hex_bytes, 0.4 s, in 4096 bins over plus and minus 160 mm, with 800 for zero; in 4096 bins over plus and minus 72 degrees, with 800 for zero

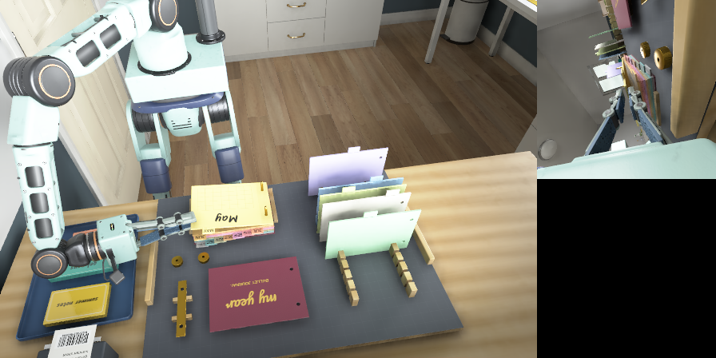R -218 668 515, 92 11 38, -11 99 -1, 11. Base. Camera 745, -3 72 69, 100 5 0

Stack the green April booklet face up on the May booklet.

84B4C976A7DA805750EB9800800800
